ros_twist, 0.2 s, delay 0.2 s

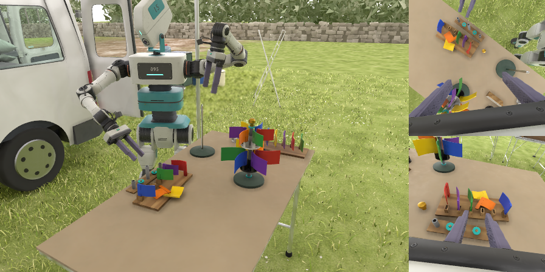R 643 20 925, 32 73 -61, 92 -39 2, 42. L 481 345 1216, 7 -19 -98, -93 -36 0, 128. Base. Camera 1844 446 1527, -92 -9 -38, -9 100 -1

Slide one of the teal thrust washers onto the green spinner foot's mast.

right_twist: {linear: {x: 0.007, y: 0.006, z: -0.130}, angular: {x: 0.00, y: 0.00, z: 0.00}}
right_gripper: {position: 0.042}
left_twist: {linear: {x: 0.000, y: 0.000, z: 0.000}, angular: {x: 0.00, y: 0.00, z: 0.00}}
left_gripper: {position: 0.128}
cmd_vel: {linear: {x: 0.000, y: 0.000}, angular: {z: 0.00}}
